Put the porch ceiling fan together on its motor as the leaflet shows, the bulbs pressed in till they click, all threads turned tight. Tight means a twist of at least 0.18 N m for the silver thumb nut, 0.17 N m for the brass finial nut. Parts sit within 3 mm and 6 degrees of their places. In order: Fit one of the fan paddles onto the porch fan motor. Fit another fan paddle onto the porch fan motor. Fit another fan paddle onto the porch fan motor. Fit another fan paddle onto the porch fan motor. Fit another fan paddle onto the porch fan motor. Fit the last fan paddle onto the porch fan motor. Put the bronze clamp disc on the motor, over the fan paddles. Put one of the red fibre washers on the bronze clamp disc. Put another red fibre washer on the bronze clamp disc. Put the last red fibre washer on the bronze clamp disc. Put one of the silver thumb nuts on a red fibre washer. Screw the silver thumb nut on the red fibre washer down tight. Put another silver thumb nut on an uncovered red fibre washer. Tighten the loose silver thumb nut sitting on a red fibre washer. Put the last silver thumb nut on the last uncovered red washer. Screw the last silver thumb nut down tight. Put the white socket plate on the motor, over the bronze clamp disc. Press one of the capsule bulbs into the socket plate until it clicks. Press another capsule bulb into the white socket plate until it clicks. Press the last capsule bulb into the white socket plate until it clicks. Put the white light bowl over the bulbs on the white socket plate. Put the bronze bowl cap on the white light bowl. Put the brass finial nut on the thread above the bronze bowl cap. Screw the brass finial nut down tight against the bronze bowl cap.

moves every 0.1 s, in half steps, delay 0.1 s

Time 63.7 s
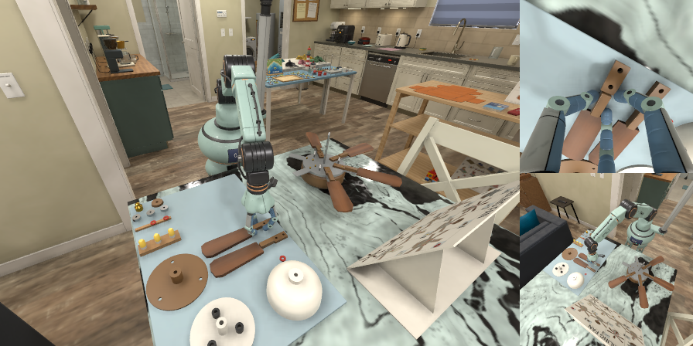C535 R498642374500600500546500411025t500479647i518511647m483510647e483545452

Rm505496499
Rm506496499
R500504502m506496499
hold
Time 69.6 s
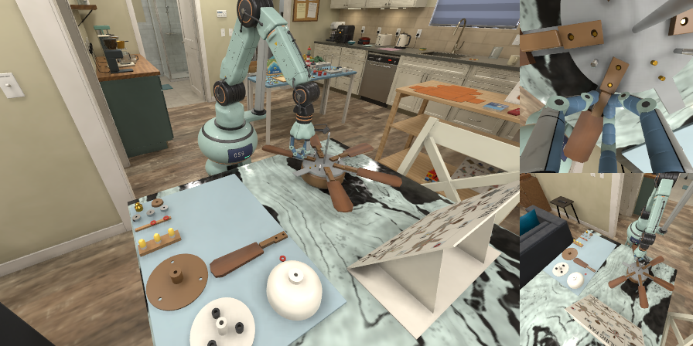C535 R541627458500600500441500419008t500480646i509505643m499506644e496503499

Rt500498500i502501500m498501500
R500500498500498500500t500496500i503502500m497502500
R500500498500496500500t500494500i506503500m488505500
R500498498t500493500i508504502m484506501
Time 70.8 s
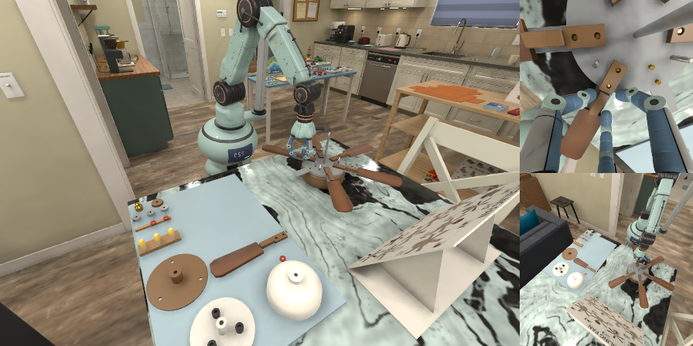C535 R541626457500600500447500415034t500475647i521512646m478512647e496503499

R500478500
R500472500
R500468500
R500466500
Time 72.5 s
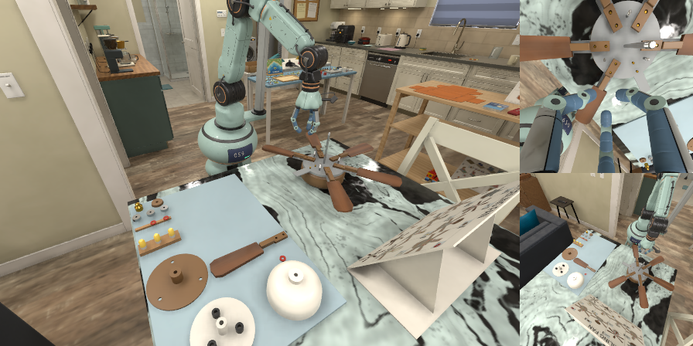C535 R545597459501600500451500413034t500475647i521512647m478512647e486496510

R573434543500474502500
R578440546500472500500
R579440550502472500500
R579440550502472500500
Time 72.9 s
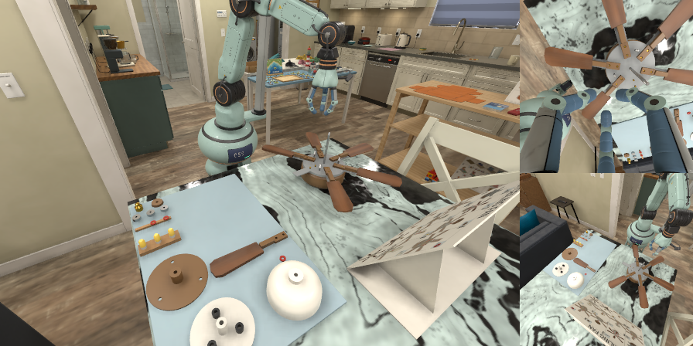C535 R560581468500600499467499406034t500475647i521512647m478512647e489496513

R580440548502472500500
R578442548502474500500
R578442546500474498500
R566450541500476498500
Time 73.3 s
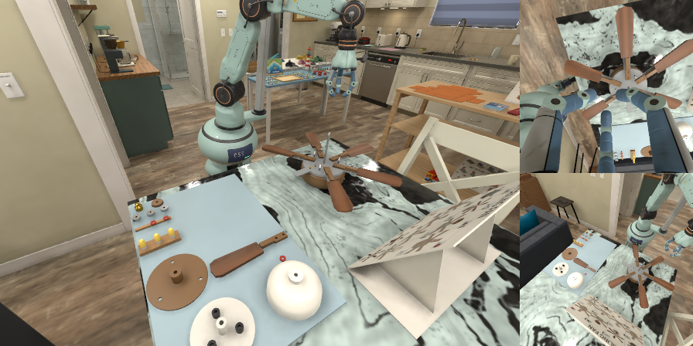C535 R578568479500600500487500401034t500475647i521512647m478512647e499500513

R549464531502482500500
R527482516
R509496504500498500500
hold
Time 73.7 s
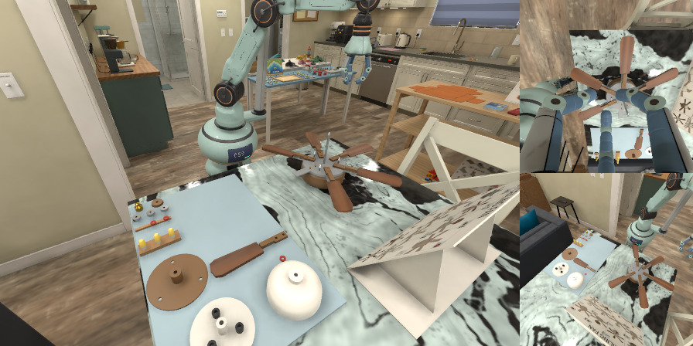C535 R589559486500600500501500400034t500475647i521512647m478512647e507504514

hold
B500498500
B500494500
B499488500
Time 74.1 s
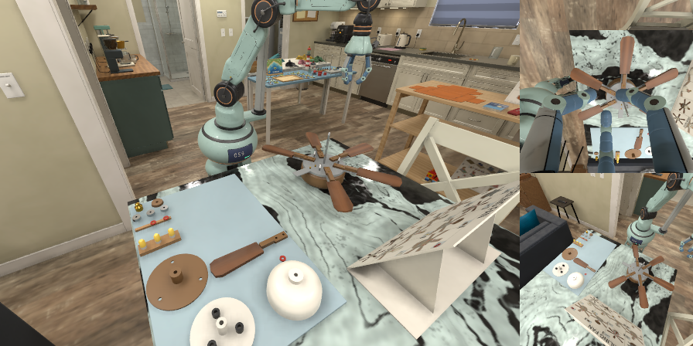C535 R589559485500600500501500400034t500475647i521512647m478512647e507504513

B499481500
B498475500
B498471500
R498498499 B498468500
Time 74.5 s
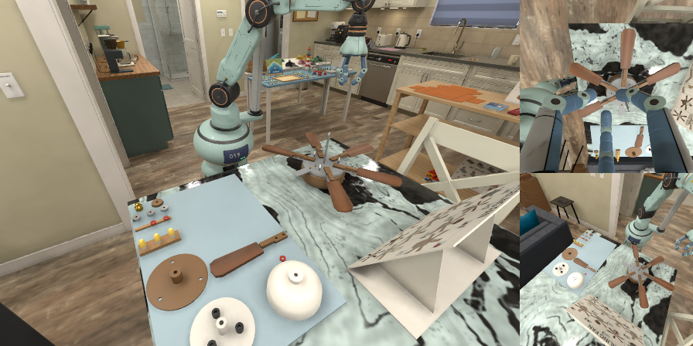C535 R582559482500600500501500400034t500475647i521512647m478512647e500504510

B498466500
B498466500
B498468500
B498470500
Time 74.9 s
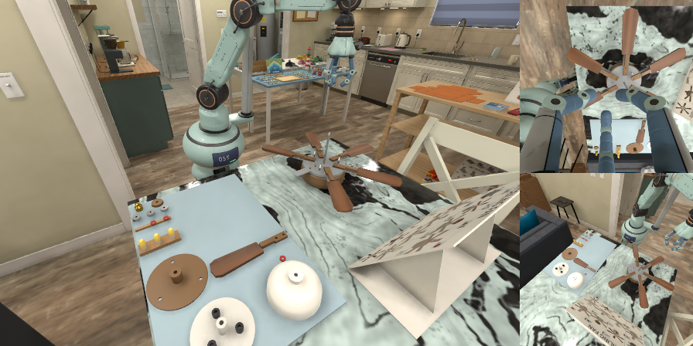C535 R569559475500600500501500400034t500475647i521512647m478512647e487504503

B498473500
B498478500
B499483500
B499490500
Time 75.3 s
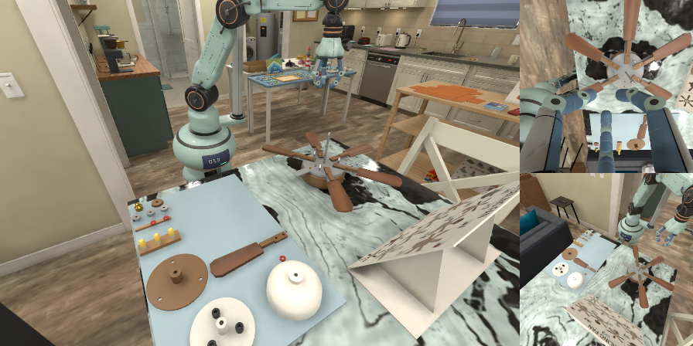C535 R558559469500600500501500400034t500475647i521512647m478512647e477504497

B500496500
B500498500
B499496501
B498492502
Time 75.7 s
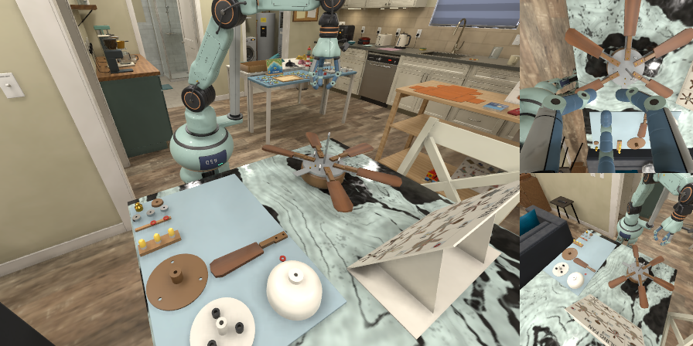C535 R556559468500600500501500400034t500475647i521512647m478512647e474504496

B497488502
B496485503
B495483504
B495480505
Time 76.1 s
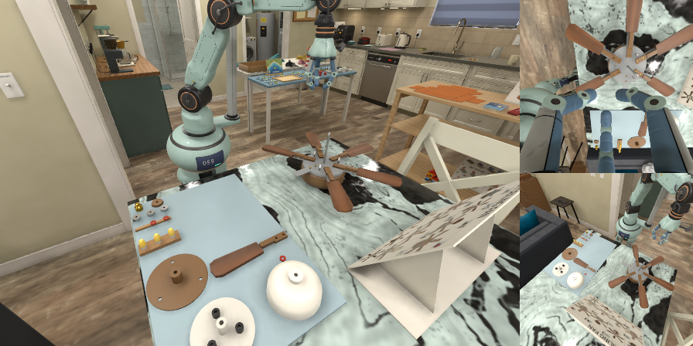C535 R551559467500600500502500400034t500475647i521512647m478512647e470504495

B494477505
B493474505
B493472506
B493470507
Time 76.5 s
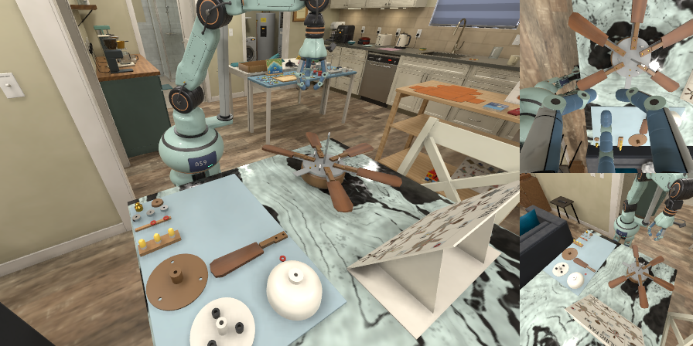C535 R542559466500600500503500400034t500475647i521512647m478512647e460504492

B492468507
B491466508
B491465508
B491464508
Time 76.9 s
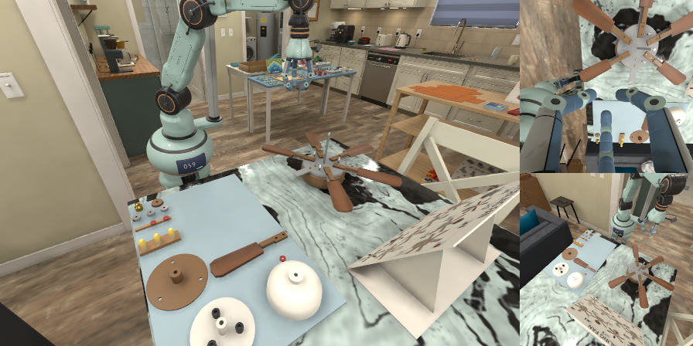C535 R530559464500600500505500400034t500475647i521512647m478512647e447504488

B491463508
B490462509
B490461509
B490461509
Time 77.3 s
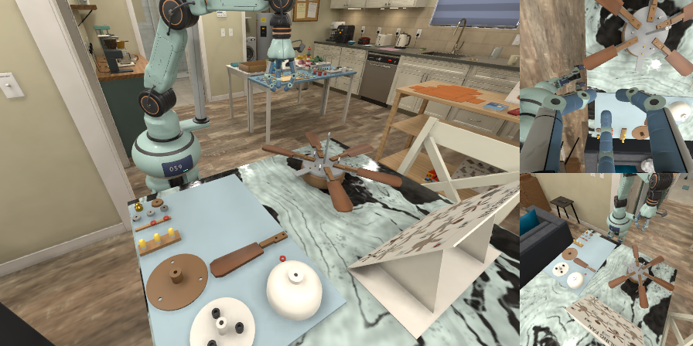C535 R515559461500600500508500400034t500475647i521512647m478512647e431504484

B490461509
B491462508
B491463508
B491463508
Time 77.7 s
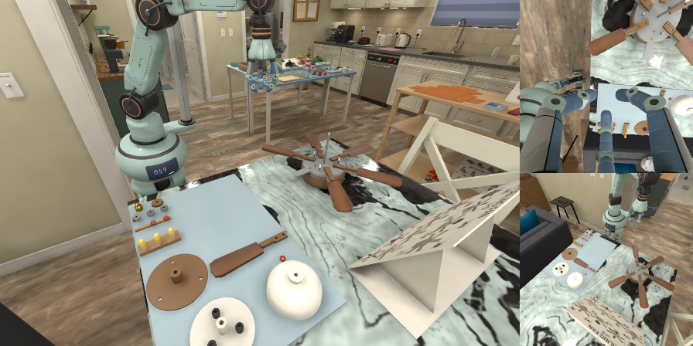C535 R499559458500600500511500401034t500475647i521512647m478512647e415504478

B491464508
B491466508
B491468508
B492470507
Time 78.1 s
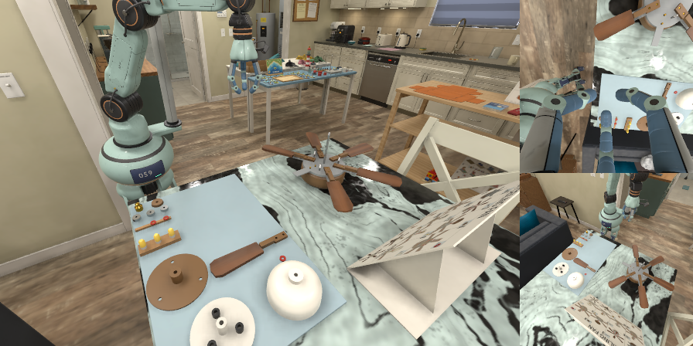C535 R485559454500600500513500401034t500475647i521512647m478512647e400504473

B493472506
B494473506
B494476505
B495479505
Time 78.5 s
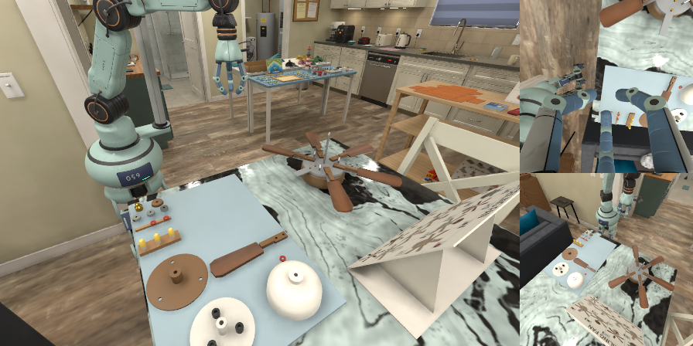C535 R473559452500600500515500401034t500475647i521512647m478512647e389504468

B495482504
B496485503
B497488502
B498491502
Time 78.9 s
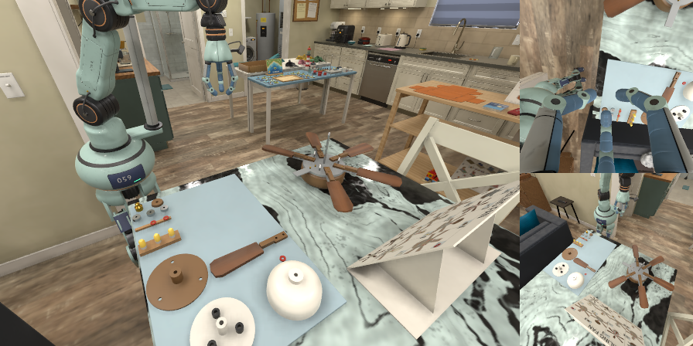C535 R466559449500600500516500401034t500475647i521512647m478512647e381504465

B499495502
hold
B500498501
B501494502
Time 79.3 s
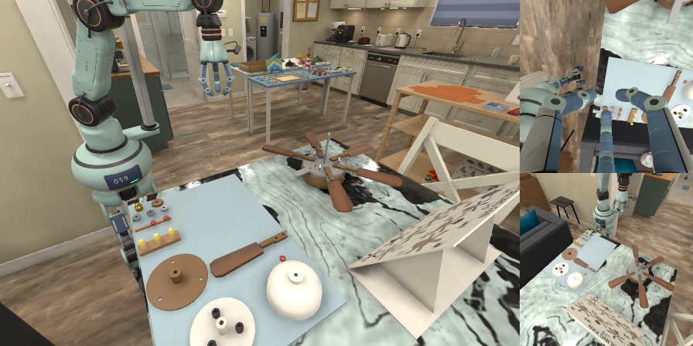C535 R464559449500600500517500401034t500475647i521512647m478512647e379504464

B503488504
B505484506
B506480508
B507476510
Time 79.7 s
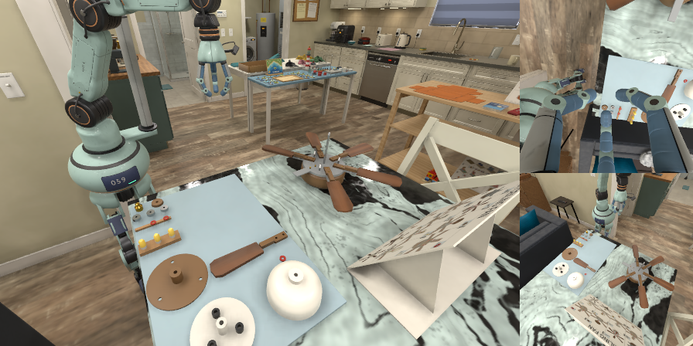C535 R462559447500600500518500402034t500475647i521512647m478512647e377504460

B507472512
B508469513
B509467513
B510465514
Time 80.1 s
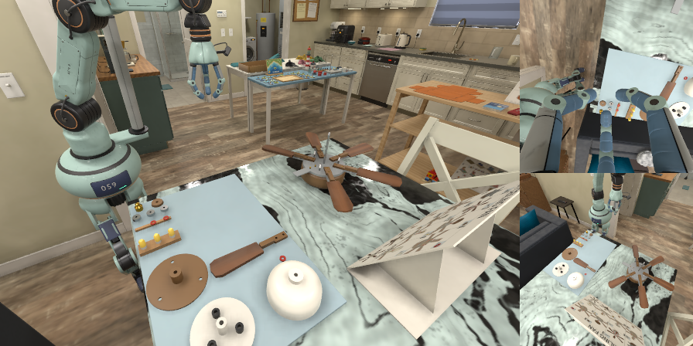C535 R456559441500600500521500402034t500475647i521512647m478512647e370504452

B511464515
B511463515
B510464515
B510465515
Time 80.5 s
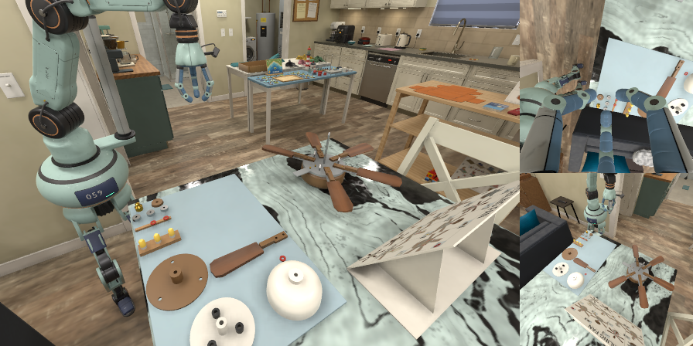C535 R448559432500600500526500403034t500475647i521512647m478512647e362504439

B510466514
B510467513
B509469512
B508472511
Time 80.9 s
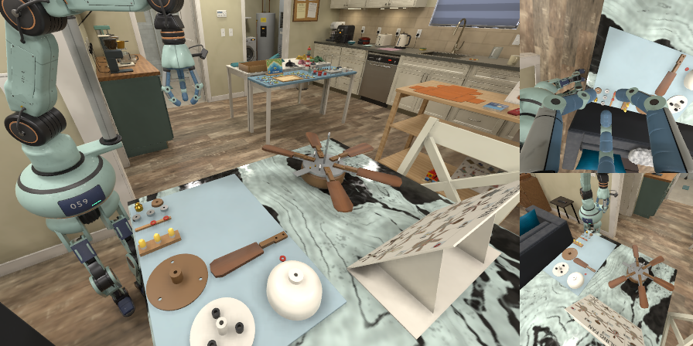C535 R442559424500600500530500405034t500475647i521512647m478512647e355504427

B507476510
B505480509
B504484507
B503489504
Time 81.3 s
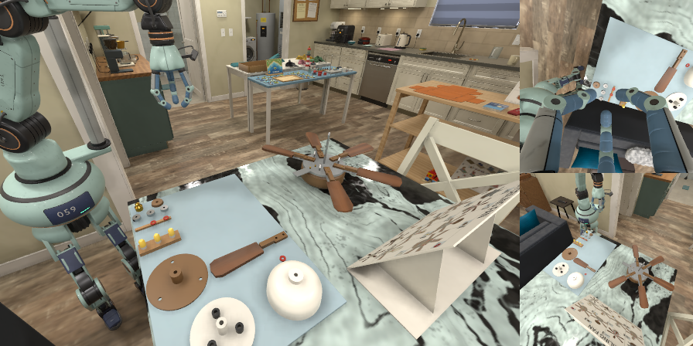C535 R437559417500600500533500406034t500475647i521512647m478512647e351504418

B502493502
B502497501
B507497502
B515494504
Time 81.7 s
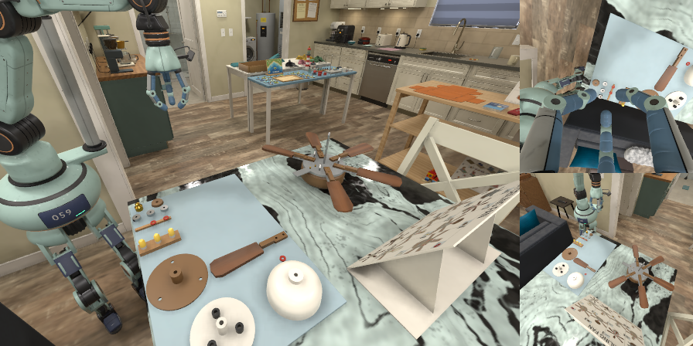C535 R435559415500600500534500406034t500475647i521512647m478512647e349504415

B525489506
B535485508
B543482510
B550479512
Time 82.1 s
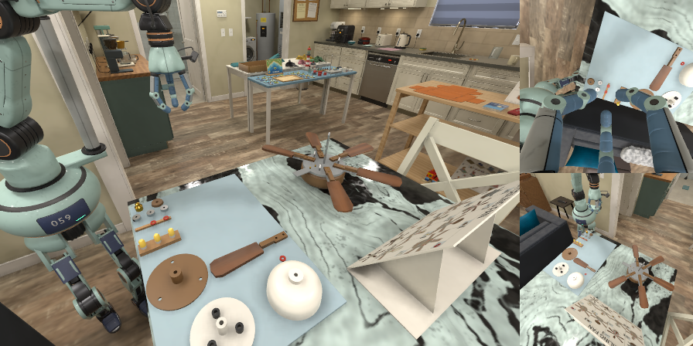C535 R440559408500600500535500406034t500475647i521512647m478512647e354504406

B555477514
B558475514
B561474514
B561474515
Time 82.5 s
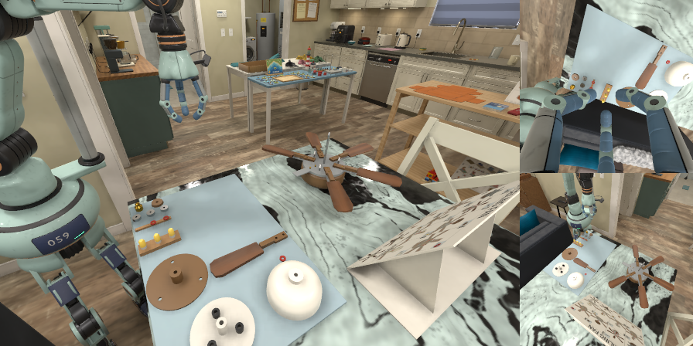C535 R453559391500600500539500408034t500475647i521512647m478512647e367504386

B560475515
B557476514
B552478512
B546480511
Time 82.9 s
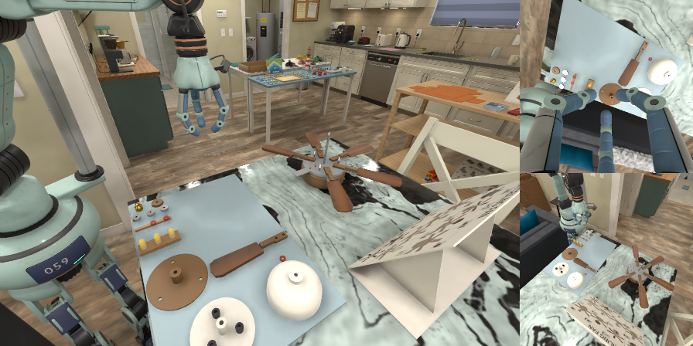C535 R468559372500600500543500410034t500475647i521512647m478512647e382504363

B539484510
B531487508
B522490505
B513494503
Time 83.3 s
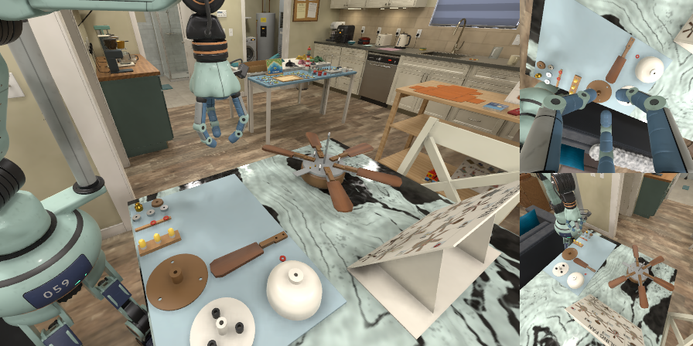C535 R479559360500600500546500411034t500475647i521512647m478512647e393504349

hold
hold
hold
hold
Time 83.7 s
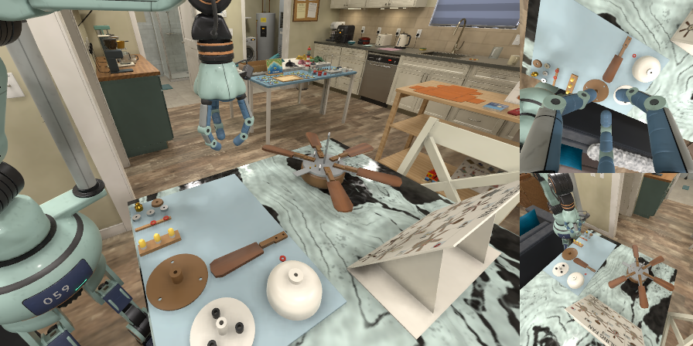C535 R481559358500600500546500411034t500475647i521512647m478512647e395504346

hold
hold
hold
R511528501
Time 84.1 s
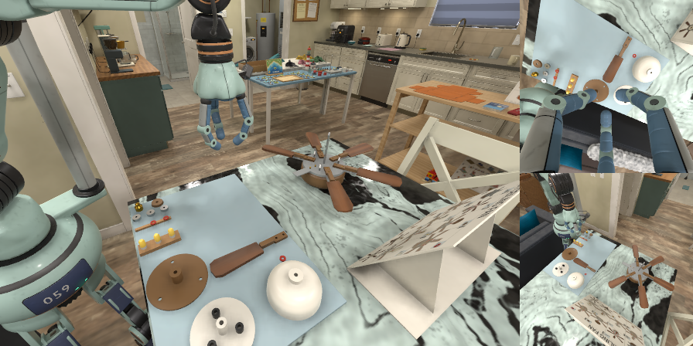C535 R481559358500600500546500411034t500475647i521512647m478512647e395504346

R525558500
R537586499
R541602500
R544610501
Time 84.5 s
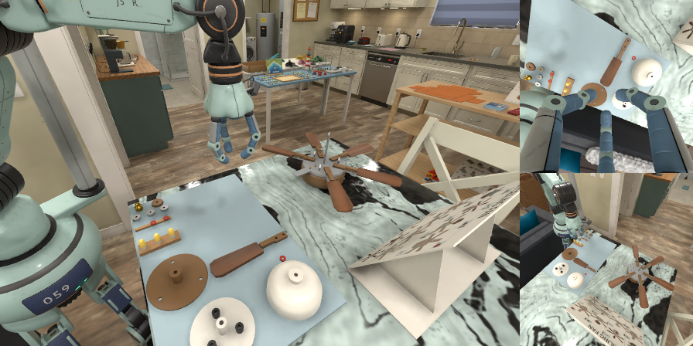C535 R485570358500600500546500411034t500475647i521512647m478512647e400507346

R545610499
R545610499
R545608499
R544608501
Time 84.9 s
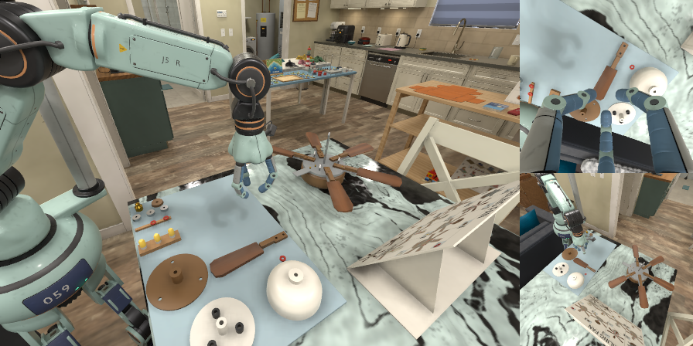C535 R495595358499600500546500411034t500475647i521512647m478512647e411516347

R541608500
R533602500
R525594500
R515576500
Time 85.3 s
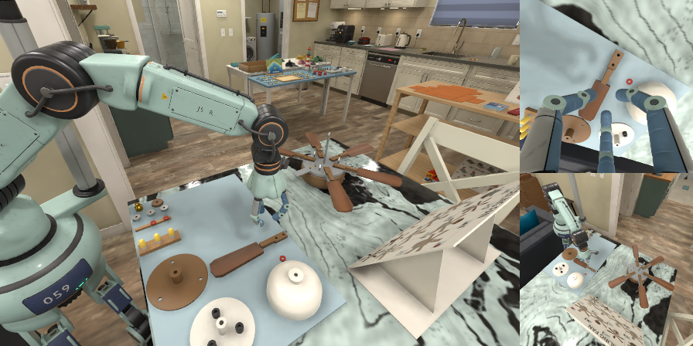C535 R504618358499600500546500411034t500475647i521512647m478512647e422529348

R504556499
R500528500
R500508500
hold
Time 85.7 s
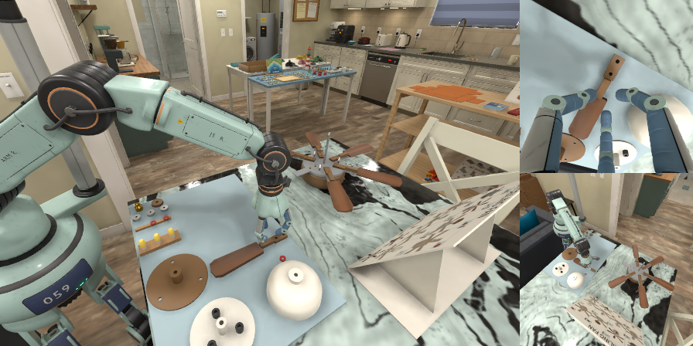C535 R505631358500600500546500411034t500475647i521512647m478512647e426535348

hold
R502520501500502500500
R505540503
R504544501
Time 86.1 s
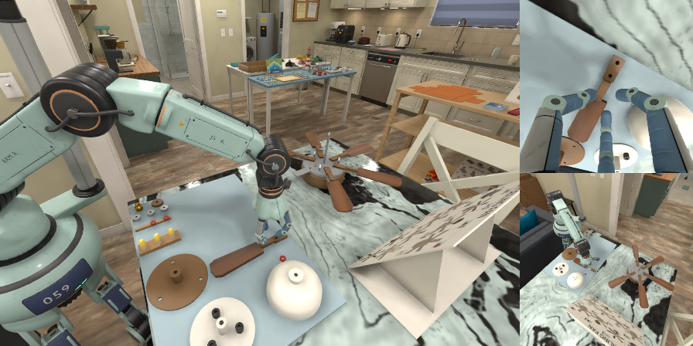C535 R506634358500600500546500411034t500475647i521512647m478512647e427536348

R502540500
R498532500
R498524500
R500512500
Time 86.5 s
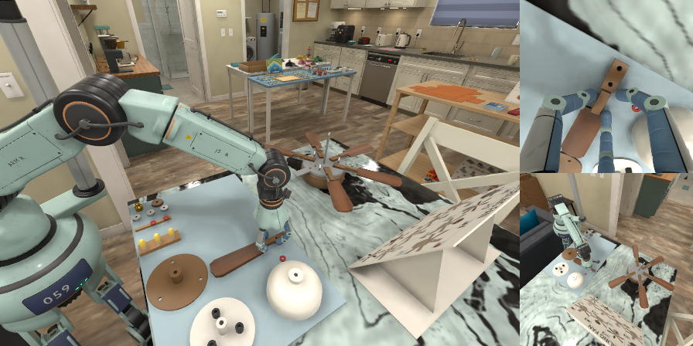C535 R506642358500600500546500411033t500475647i521512647m478512646e429540349

hold
Rm498501501
hold
Rt500505500i496498500m502499501
hold
Rt500505500i496498500m503498501
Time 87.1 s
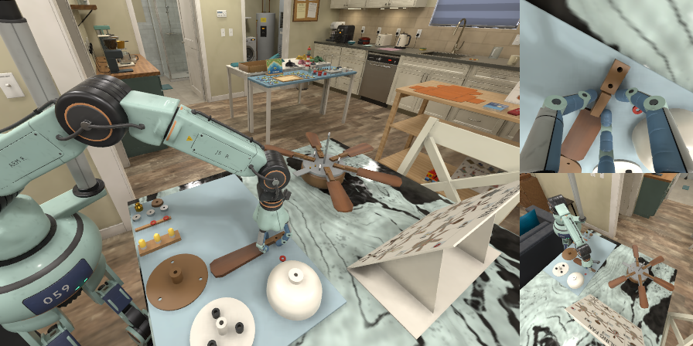C535 R506642358500600500546500411029t500477647i520511647m481511646e430541349

Rt500501500i496497500m504498500
Ri500499500m504497500
Rm505497500
Rm505497500
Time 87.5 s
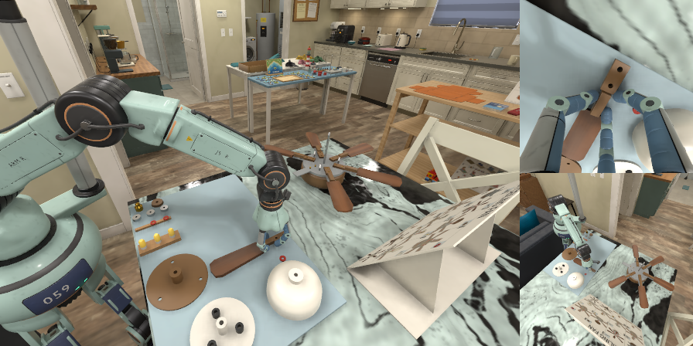C535 R506642358500600500546500411024t500478647i518510647m485509647e429541349

Rm505497500
Rm506496499
Rm506496499
Rt500501499m506496499
Rm506496499
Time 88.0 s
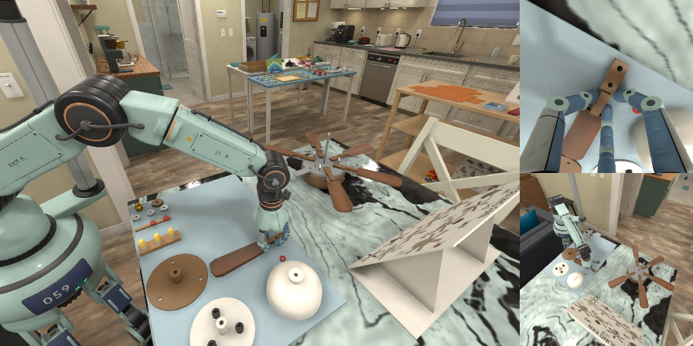C535 R506642358500600500546500411021t500478647i518510647m489507647e429541349

Rm506495499
Rm506495499
Rt500512495i486492493m514491490
Rt500524488i473485482m526484477
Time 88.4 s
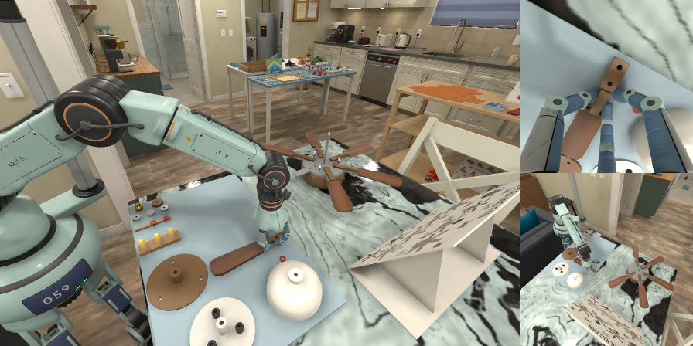C535 R506642358500600500546500411019t500476647i518510647m493506648e429541349

Rt500532481i466481472m532479465
Rt500529483i473484477m527479470
Rt500529483m526479472
Rm527479471
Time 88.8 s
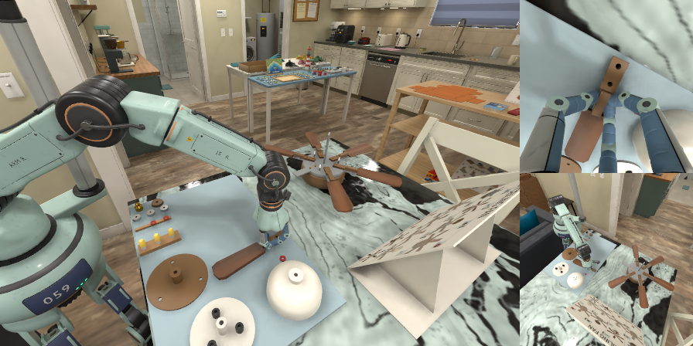C535 R506643358500600500546500411008t500480645i510505642m500506644e430541349

hold
R500498500
R500488500
R500472500
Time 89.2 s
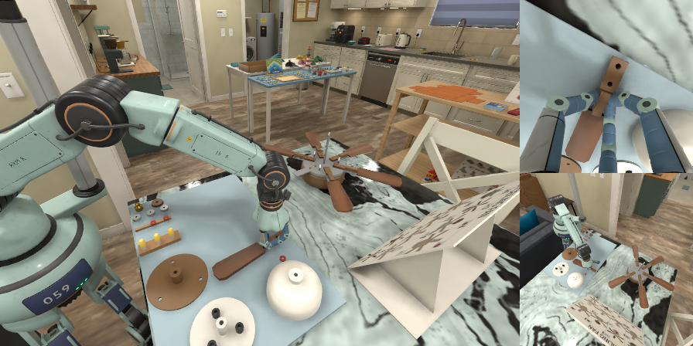C535 R506642358500600500546500411009t500480645i510505642m500506644e430541349

R497442497500498500500
R490414492500496500500
R479398481500492500500
R470388471500488500500
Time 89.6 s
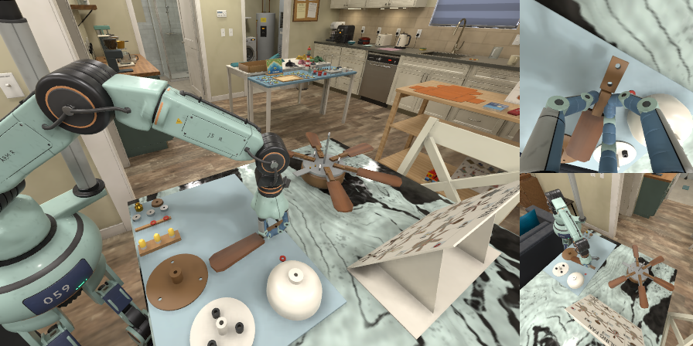C535 R505628357500600500548500412009t500480645i510505642m500506644e426534348

R464386464500484502500
R459386461499482502500
R459386459499482502500
R459388459500482502500
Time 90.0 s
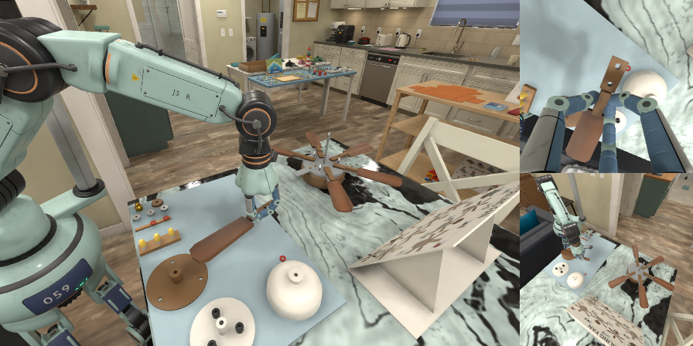C535 R497603349501600500558500419009t500480645i510505642m500506644e414519344

R459388459500482502500
R459388459498484500500
R459388461499484502500
R461390462500482502500
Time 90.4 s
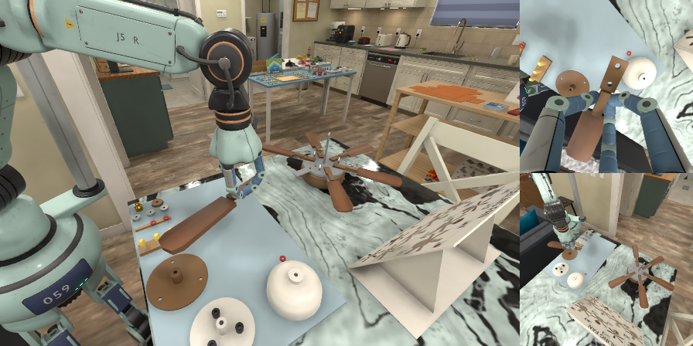C535 R487578340501600500568499427009t500480645i510505642m500506644e402508340

R467406467500484502500
R475428473499488502500
R486460485
hold
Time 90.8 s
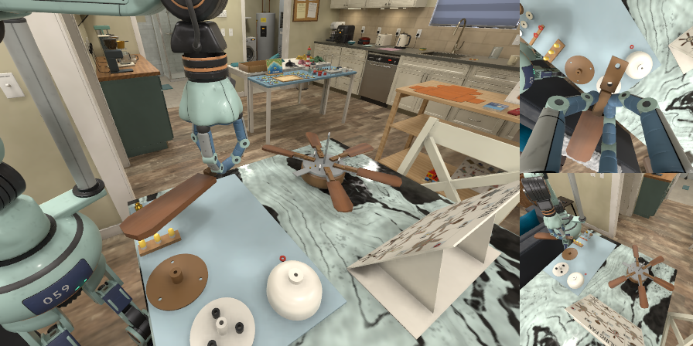C535 R481560334500600500575500434009t500480645i510505642m500506644e395504338

R500500500500500500500
hold
hold
B499500500
